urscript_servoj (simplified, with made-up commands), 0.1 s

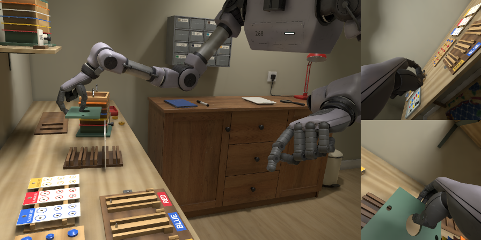R joints 34 8 73 -6 -73 21, 652 -373 153, -1 0 -100, 92 -39 -1, 31, tips 15 23 124, 22 69 125, 5 69 125, -12 43 56, -28 40 51. L joints -15 27 124 2 -48 2, 472 387 185, 43 30 -85, -90 25 -36, 0, tips 32 -78 94, 26 -110 121, 5 -40 64, -11 -38 59, -27 -36 54. Torso joints 579. Base. Camera 926 629 396, -58 -78 -26, -81 58 5
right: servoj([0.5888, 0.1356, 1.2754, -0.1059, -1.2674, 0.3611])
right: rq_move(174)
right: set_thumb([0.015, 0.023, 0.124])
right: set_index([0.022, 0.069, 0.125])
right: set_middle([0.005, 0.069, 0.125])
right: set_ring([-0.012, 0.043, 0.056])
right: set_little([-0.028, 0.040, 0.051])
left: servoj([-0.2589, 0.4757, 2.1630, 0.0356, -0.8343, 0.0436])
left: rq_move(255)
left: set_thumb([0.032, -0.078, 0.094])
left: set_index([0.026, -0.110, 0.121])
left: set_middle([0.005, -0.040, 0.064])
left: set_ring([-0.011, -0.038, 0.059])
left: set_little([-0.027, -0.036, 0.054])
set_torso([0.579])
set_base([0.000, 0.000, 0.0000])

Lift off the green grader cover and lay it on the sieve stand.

right: servoj([0.6262, 0.0495, 1.1220, -0.2026, -1.1514, 0.4024])
right: rq_move(213)
right: set_thumb([0.017, 0.043, 0.119])
right: set_index([0.021, 0.058, 0.122])
right: set_middle([0.005, 0.059, 0.122])
right: set_little([-0.027, 0.040, 0.051])
left: servoj([-0.2599, 0.4773, 2.1630, 0.0378, -0.8328, 0.0450])
left: set_index([0.027, -0.110, 0.121])
left: set_middle([0.005, -0.040, 0.065])
set_base([0.000, 0.000, 0.0001])
